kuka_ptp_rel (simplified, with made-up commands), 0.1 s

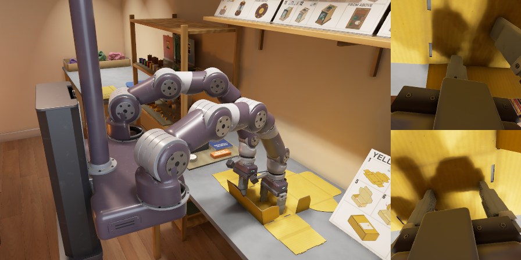R joints -17 72 14 57 0 37 15, 542 -41 15, 1 0 -100, 4 -100 0, 84. L joints -12 65 14 75 18 34 -2, 473 59 29, -15 -15 -98, 4 -99 14, 0. Torso joints 785. Base. Camera -145 -802 756, 39 83 -40, 91 -42 2

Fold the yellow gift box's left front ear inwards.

R: GRIP(84.6)
L: PTP_REL {A1 0.99, A2 0.31, A3 -0.36, A4 -1.16, A5 -0.88, A6 -1.23, A7 -0.22}
